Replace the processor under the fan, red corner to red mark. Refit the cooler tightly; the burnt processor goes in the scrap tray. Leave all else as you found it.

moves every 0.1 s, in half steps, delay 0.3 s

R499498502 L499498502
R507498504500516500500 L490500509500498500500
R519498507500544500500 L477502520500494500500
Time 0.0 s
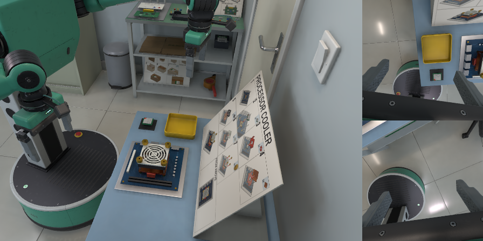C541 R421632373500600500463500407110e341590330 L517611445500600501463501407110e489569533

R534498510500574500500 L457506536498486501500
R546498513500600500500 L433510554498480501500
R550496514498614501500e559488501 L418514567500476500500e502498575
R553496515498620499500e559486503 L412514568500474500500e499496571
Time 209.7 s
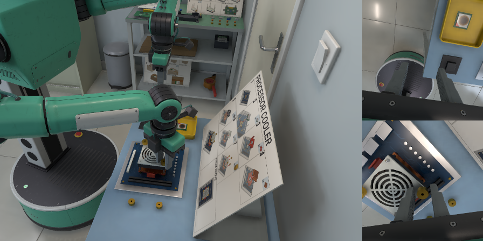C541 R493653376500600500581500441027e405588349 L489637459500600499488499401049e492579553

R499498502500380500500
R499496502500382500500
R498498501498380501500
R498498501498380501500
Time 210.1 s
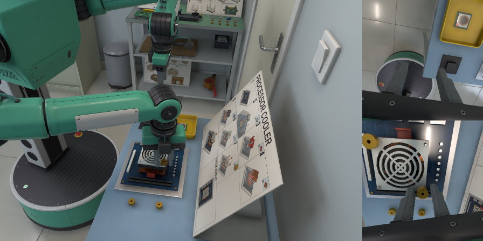C541 R493653376500600500597500522027e405589349 L489637459500600500488499401049e492579553

R499498502501382502500
R499498502501382502500
R499500502498382501500
R498498501498380501500
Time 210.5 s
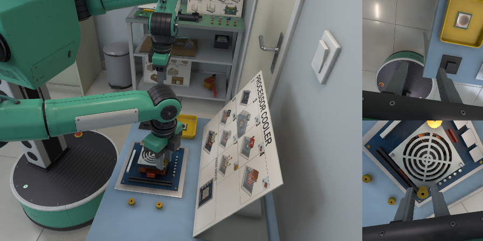C541 R493653376500600500546500589027e405590348 L489637459500600500488499401049e492579553

R498496501500382500500e505502503
R498498501501382502500
R498498501500382500500
R499498502500380500500
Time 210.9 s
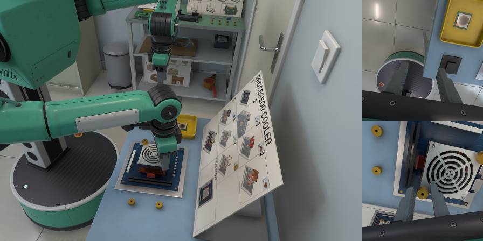C541 R493653376500600500463500593027e405592348 L489637459500600500488499401049e492579553

R499498502500380500500
R499498502499380502500
R498498501499380502500e506500505
R498498501498380501500
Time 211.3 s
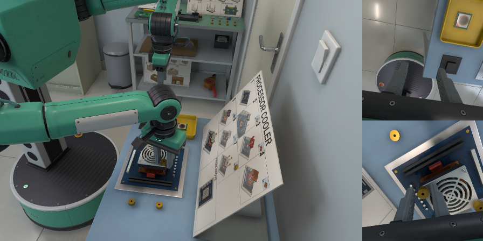C541 R493653376500600500406500534027e405592348 L489637459500600500488499401049e492579553

R498498501500382500500
R498498501501382502500
R498498501499382502500
R499498502498380501500
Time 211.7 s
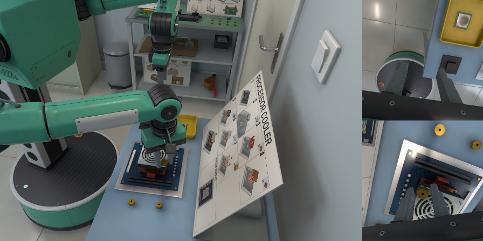C541 R493653376500600500413500450027e405592348 L489637459500600499488499401049e492579553

R499498502500388500500e507500504
R498498501500430500500
R498498501500472500500
hold
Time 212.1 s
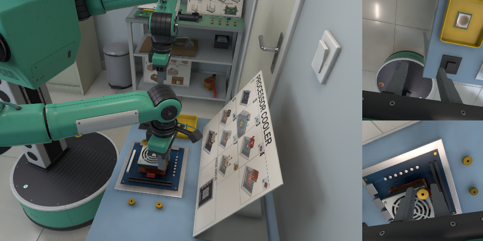C541 R493653376500600500481500402027e405594348 L489637459500600500488499401049e492579553

hold
R499496502500548500483
R499498502500596500500
R499498502499618498500
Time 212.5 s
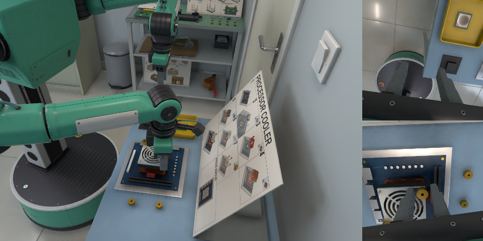C541 R493653376500600500502500400027e405593348 L489637459500600500488500401049e492578553

R498498501499620498500
R498498501499620498500e503496503
R498498501500618500494
R499498502501620498500
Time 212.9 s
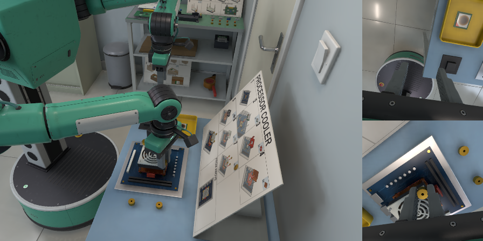C541 R493653376500600500441500419016e405593348 L489637459500600500488499401049e492578552

R499498502501618498500
R499498502499620498500
R498498501499618498500e503494503
R498498501499618498500
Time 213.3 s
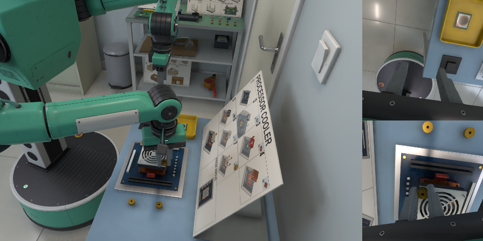C541 R493653376500600500400500492016e405593348 L489637459500600499488499401049e491579553

R498498501499620498500
R498498501499620498500
R498498501499620498500
R498498501499618498500e503492503
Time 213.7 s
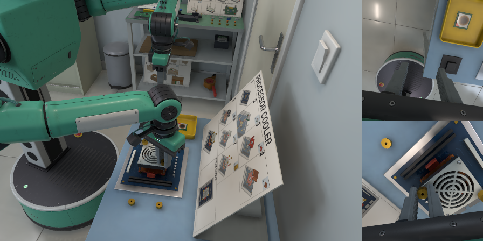C541 R493653376500600500428500570016e405592348 L489637459500600499488499401049e491579553

R498498501499620498500
R498498501499620498500
R498498501499620498500
R498498501499620498500
